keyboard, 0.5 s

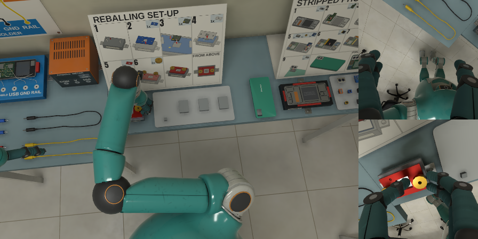R -146 933 318, -1 100 0, 97 1 -24, 28, tips 0 -23 145, 12 22 147, -12 22 147. L -414 712 81, 0 100 0, 81 0 58, 126, tips 0 75 145, 12 -74 147, -12 -74 147. Base. Camera 987, 0 96 28, 100 0 0

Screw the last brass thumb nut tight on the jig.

R> d1 s3 i1 q59
